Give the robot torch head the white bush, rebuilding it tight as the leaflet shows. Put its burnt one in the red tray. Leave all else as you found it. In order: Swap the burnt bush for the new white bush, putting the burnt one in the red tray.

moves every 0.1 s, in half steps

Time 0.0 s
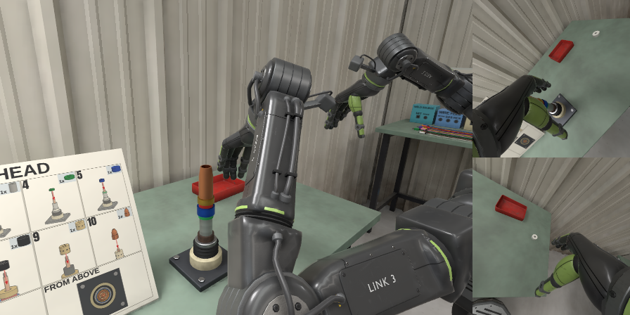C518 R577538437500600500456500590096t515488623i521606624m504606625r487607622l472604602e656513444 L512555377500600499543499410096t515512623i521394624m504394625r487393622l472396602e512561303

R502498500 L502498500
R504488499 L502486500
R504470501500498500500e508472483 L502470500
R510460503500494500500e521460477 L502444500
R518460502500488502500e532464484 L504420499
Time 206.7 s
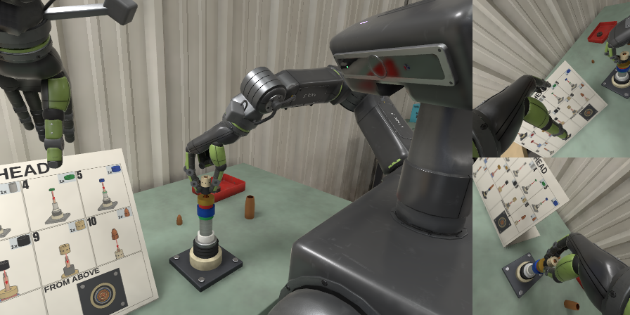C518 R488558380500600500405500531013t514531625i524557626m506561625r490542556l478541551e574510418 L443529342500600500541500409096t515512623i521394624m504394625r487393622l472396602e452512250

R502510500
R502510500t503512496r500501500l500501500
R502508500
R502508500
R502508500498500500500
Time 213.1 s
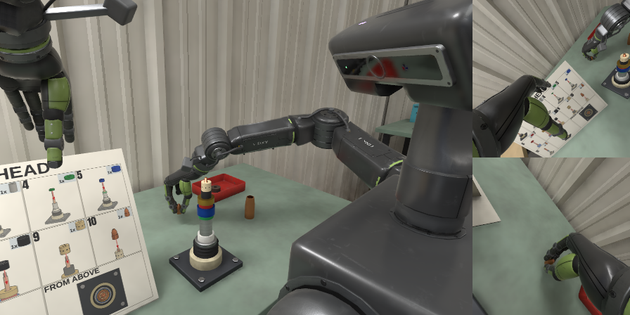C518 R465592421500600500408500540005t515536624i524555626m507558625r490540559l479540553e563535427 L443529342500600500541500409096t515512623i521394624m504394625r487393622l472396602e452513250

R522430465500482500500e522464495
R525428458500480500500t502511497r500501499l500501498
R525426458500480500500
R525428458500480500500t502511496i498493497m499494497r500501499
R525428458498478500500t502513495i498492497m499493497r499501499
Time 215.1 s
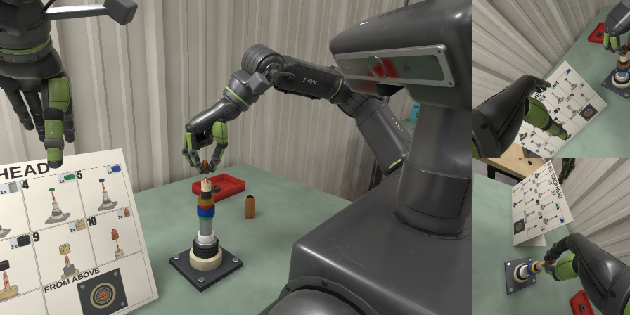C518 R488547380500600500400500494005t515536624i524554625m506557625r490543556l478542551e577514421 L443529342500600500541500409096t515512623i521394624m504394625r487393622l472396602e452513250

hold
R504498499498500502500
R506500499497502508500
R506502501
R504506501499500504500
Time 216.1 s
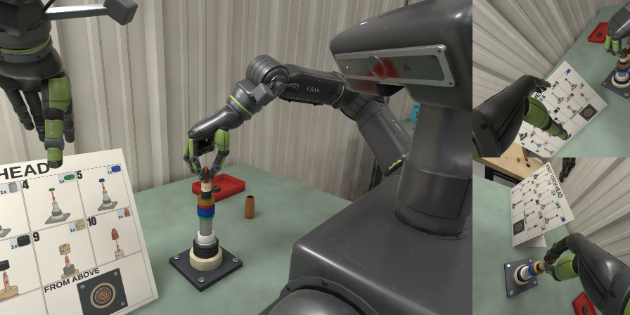C518 R489551380495600499400495495005t515536624i524554625m506557625r490543556l478542551e579516423 L443529342500600500541500409096t515512623i521394624m504394625r487393622l472396602e452513250

R502508502
R502506500
R502498500
hold
hold
hold
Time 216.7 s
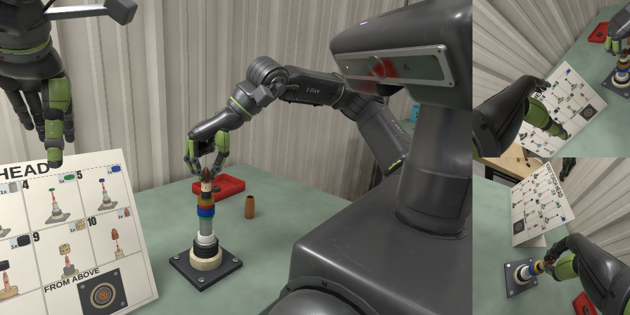C518 R489551380495600499400495495005t515536624i524554625m506557625r490543556l478542551e579517423 L443529342500600500541500409096t515512623i521394624m504394625r487393622l472396602e452513250

hold
hold
R502498500500540500500
R502498500500580500500
R502498500500598500500e475420435
R502498500500600500500
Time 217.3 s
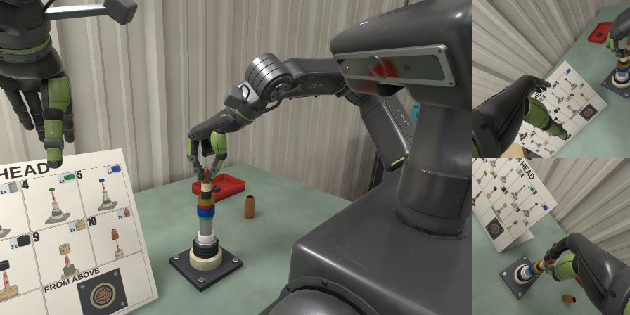C518 R489552380496600502413496549005t515536624i524554625m506557625r490543556l478542551e576506415 L443529342500600500541500409096t515512623i521394624m504394625r487393622l472396602e452513250

R502498500500600500500
R502498502500592502500e447448418
R504498501502558502500
R504498501502522500500
hold
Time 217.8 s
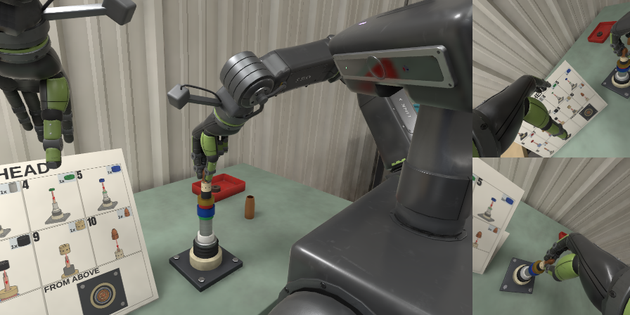C518 R488552380497600505451495587005t515536624i524554625m506557625r490543556l478542551e566495399 L443529342500600500541500409096t515512623i521394624m504394625r487393622l472396602e452512250

hold
R504496501t501511497i498493498m500494497
Rt500504499i499498499m500498499
R504496501t500499500i500501500m500501500
R504496497498496500500t500497500i500503500m500503500
R501496480498484500500t500495500i500505500m500505500
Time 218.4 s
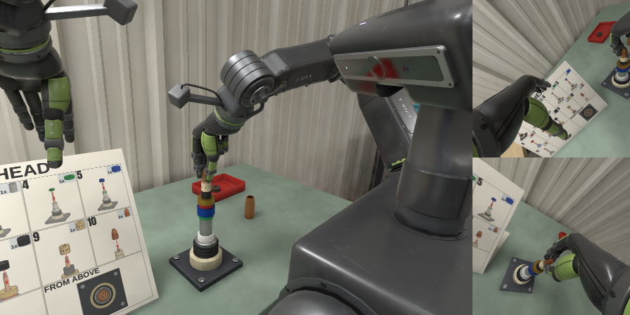C518 R489551379497600504449495586010t516534624i524558626m507560625r490543556l478542551e566495399 L443529342500600500541500409096t515512623i521394624m504394625r487393622l472396602e452512250

R501498466498468498500t499492500i500510499m500508500r500498503l500498504
R511498478498462498500t499495500i500509499m500505499r500499503l500499503
R522500501498460498500i499506500r500498506l501498506
R529500518498460498500i499501500m500494497l501500503
R524498527498460498500m499492497l500500503
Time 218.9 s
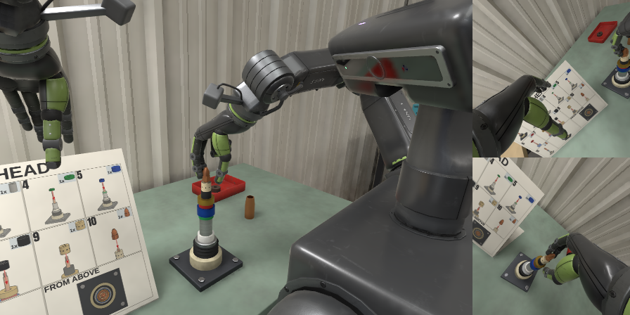C518 R492551378498600502423497564027t515528624i525571626m507569625r490541562l479540556e573499407 L442529341500600500541500409096t515512623i521394624m504394625r487393622l472396602e452513250

R495498537500462498500i499495499m499493497r500500502l500500502
R467500539500462498500i498491499m500497500r500500502
R461498511498462498500m500500501r500500502
R472498484498464498500i500499500r500500502l501500501e483516510
R484498468500472500500i500501500e486504500
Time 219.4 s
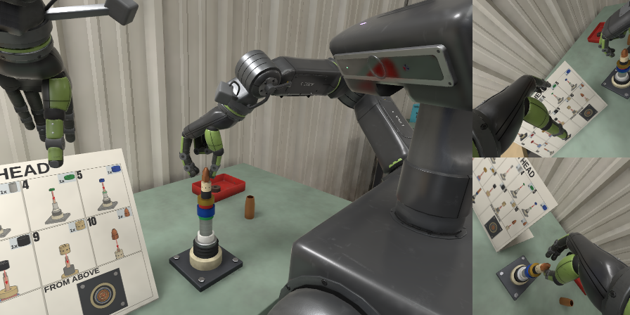C518 R486551382500600501407500538024t511526624i523564625m506565625r490541565l478540558e573507415 L443529342500600500541500409096t515512623i521394624m504394625r487393622l472396602e452513250

R493498465498482500500t505503500m500500501
R522498467t508506500l500499501
R545500478500498500500t505507499r500499501
R544498500t501502500
R527498523t499500500
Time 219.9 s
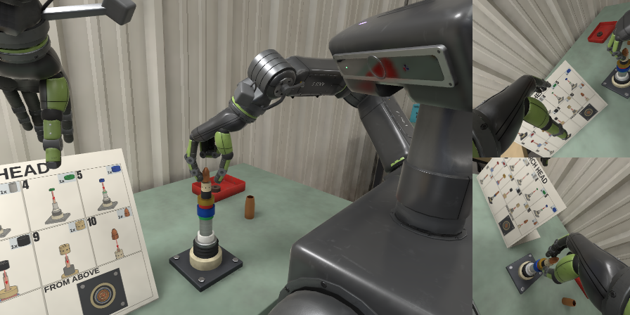C518 R491551377499600501404499529025t516530624i523565625m507573628r490540566l478539560e576507416 L442529341500600500541500409096t515512623i521394624m504394625r487393622l472396602e452513250

R519500534m500492497
R511500535t499499500m499489496
R484500532m500490497
R461500525i498493499m500497499
R462500501i499496499m500501501e466494488
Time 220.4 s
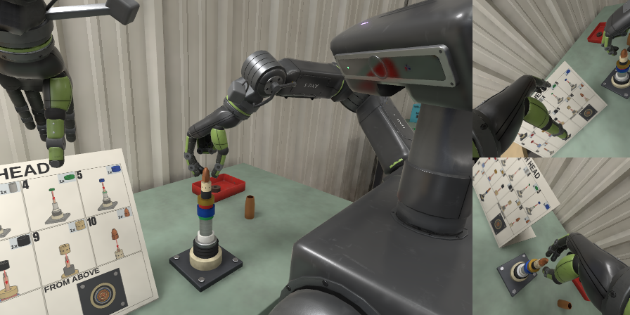C518 R487551384500600500405500530020t515529624i524565625m506562624r490540566l478539560e576510418 L443529342500600500541500409096t515512623i521394624m504394625r487393622l472396602e452512250

R477500481i500499500m500503501e476486485
R490498469
R497498464i500501500
R520498467t507506499
R545498478t504506499
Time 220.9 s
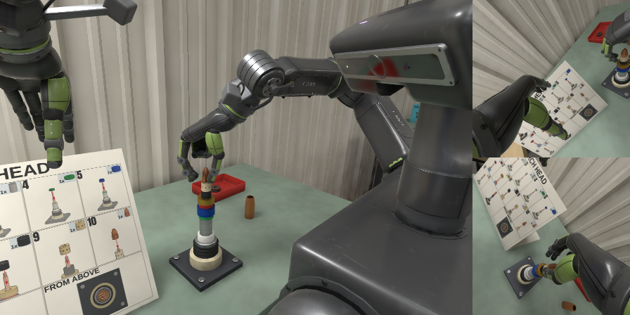C518 R488551376500600501405500530022t515528624i523565625m506565625r490540566l478539560e572507415 L442529342500600500541500409096t515512623i521394624m504394625r487393622l472396602e452512250

R545496502t501501500
R527496523
R519500534t499499500m499493498
R511502535m499489497
R484502532m499490497
